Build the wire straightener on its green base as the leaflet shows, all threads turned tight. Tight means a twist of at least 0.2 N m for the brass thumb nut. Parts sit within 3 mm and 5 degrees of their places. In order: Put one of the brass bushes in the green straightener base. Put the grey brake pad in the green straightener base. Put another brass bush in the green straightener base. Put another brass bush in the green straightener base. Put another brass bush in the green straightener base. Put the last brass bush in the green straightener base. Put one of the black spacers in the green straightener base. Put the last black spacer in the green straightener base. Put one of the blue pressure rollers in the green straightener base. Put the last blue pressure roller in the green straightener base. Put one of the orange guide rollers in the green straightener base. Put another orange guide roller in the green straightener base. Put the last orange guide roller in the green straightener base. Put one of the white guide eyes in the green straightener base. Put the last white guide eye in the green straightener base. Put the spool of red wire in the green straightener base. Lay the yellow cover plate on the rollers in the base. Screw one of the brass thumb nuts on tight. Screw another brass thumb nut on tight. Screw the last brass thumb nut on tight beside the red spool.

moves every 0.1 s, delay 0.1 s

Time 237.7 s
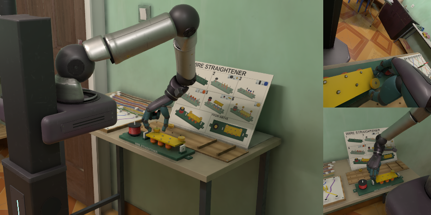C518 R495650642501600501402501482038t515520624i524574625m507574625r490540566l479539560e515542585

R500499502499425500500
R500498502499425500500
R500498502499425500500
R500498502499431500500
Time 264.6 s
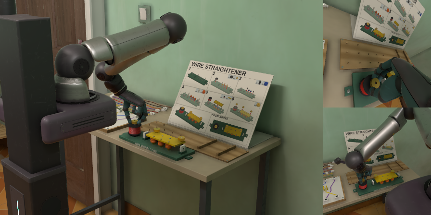C518 R473646654499600501600501494019t515527624i524561625m506561626r490543556l478542551e507551607

R499499498498575499500e479503529
R499499499499576500500
R499499499500576500500
R499499499500576500500
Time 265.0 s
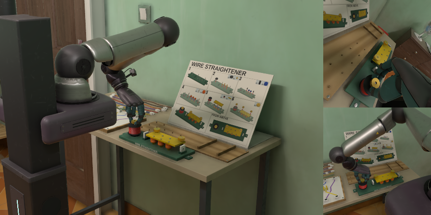C518 R473646654500600501563500422018t515528624i524561625m506562626r490543556l478542551e502553614

R499499500500575500500
R499499500500575501500
R500499500500575501500m500492496
R500499500500576501500t502513497m500493496
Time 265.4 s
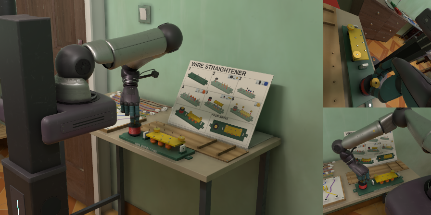C518 R473646654500600501485501401018t515528624i524561625m506562626r490543556l478542551e507559609

R500499500500576500500t501510498i499496499m501494497e529516454
R500499500500576500500t502511498i499495499m500493497
R501499499500576501500t502512497i498494498m500492497
R501499499501576501500t502514497i498493498
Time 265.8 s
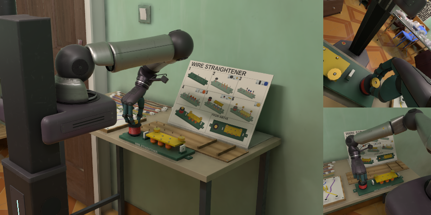C518 R472646654501600500417501444019t515528625i524562625m506563625r490543556l478542551e516562595

R501499499501576501500e521493432
R501499499501576500500
R501499499501576500500t502513496m499491496
R501499499501575500500
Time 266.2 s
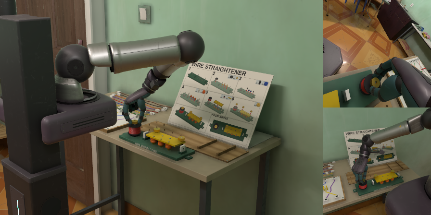C518 R473646654501600499403501524019t515529625i523562626m506563626r490543556l478542551e522557575

R500499499501572500500
R499500498501568500500
R498500497501563501500
R499499497502560501500e422402577
